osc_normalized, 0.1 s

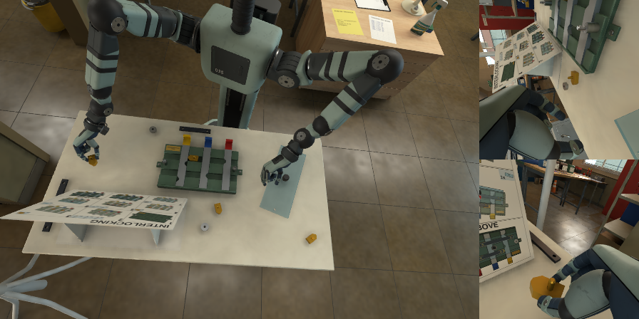R 588 -344 76, 43 34 -84, 65 -76 3, 11, tips 12 22 104, 13 53 105, 6 38 53, -9 36 48. L 430 301 126, 56 30 -77, -47 88 -1, 20, tips 13 -17 104, 13 -61 105, 5 -37 62, -8 -34 55. Base. Camera 761 193 923, -42 -3 -91, -36 93 13

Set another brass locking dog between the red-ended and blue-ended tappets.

[-0.069, 0.154, 0.036, -0.004, 0.000, 0.105, 1.00, 0.000, 0.000, 0.000, 0.000, 0.000, 0.000, 0.000, 0.000, 0.000, 0.000, 0.000, 0.000, 0.000, 0.000, 0.000, 0.000, 0.000, 0.000, 0.51, 0.000, 0.000, 0.000, 0.000, 0.000, 0.000, 0.000, 0.000, 0.000, 0.000, 0.000, 0.000, 0.000, 0.000, 0.000]
